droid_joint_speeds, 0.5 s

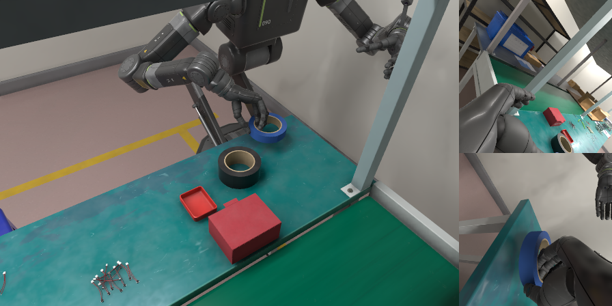R joints -8 52 22 134 79 -67 -71, 396 -294 56, 59 -7 -80, 12 99 0, 12, tips 16 31 124, 21 59 125, 3 58 125, -12 57 121, -27 56 110. L joints 43 36 -24 116 85 -45 58, 492 38 229, -17 -97 -16, -98 18 -4, 96, tips 15 12 123, 21 -106 124, 4 -106 125, -13 -107 122, -28 -104 102. Torso joints 177. Camera 1023 -792 705, -61 40 -68, 54 84 1

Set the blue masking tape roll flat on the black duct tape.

[0.10, 0.13, 0.27, -0.18, 0.05, -0.11, 0.22, 1.00, -0.002, -0.006, 0.004, -0.001, 0.002, 0.002, 0.000, 0.000, 0.000, 0.000, 0.000, 0.000, 0.000, 0.000, 0.000, 0.00, 0.00, 0.00, 0.00, 0.00, 0.00, 0.00, 0.00, 0.000, 0.000, 0.000, 0.000, 0.000, 0.000, 0.000, 0.000, 0.000, 0.000, 0.000, 0.000, 0.000, 0.000, 0.000, 0.000]
